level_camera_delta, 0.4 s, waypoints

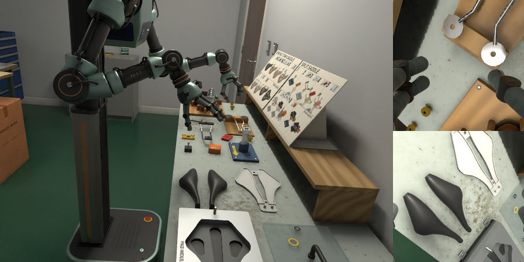R 58 350 955, 55 83 -10, 69 -52 -50, 126, tips 0 -75 146, 12 74 147, -12 74 147. L 242 412 1570, 40 91 8, -81 39 -45, 63, tips 0 40 146, 12 -39 146, -12 -39 147. Base. Camera 557, 3 38 93, 100 -9 0

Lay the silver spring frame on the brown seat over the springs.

R500500501i500500500m500500500 L523525443504539534501t500500500i500500500m500500500 B499501500
